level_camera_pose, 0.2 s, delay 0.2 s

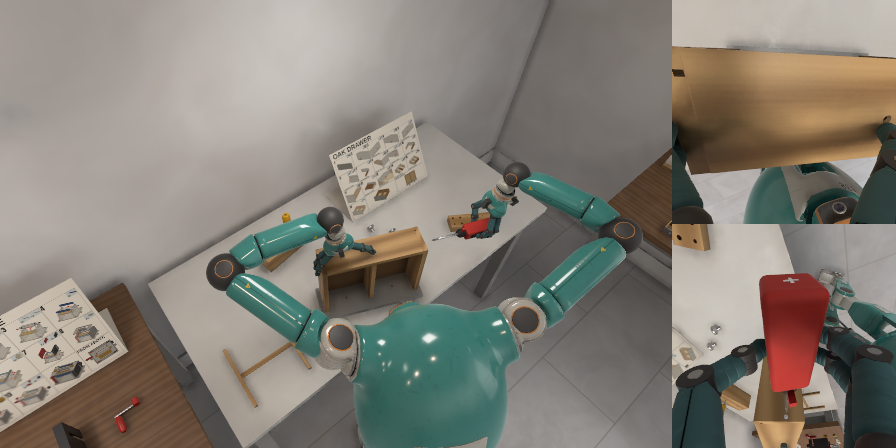R 441 1128 827, -25 97 -7, 33 2 -94, 35, tips 0 -22 142, 12 30 148, -12 30 148. L 9 1141 704, 16 99 5, 95 -17 25, 126, tips 0 93 134, 12 -90 136, -12 -90 136. Base. Camera 1403, -1 80 60, 100 2 0
R610782457475597493533502406035t500500500i500500500m500500500 L502785426516599505595483525126t500500500i500500500m500500500 B500500500

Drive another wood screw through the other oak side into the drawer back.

R606782456475597493533502406020t500538478i500460482m500460482 L501788426511599502596488525126t500476512i500504502m500503502
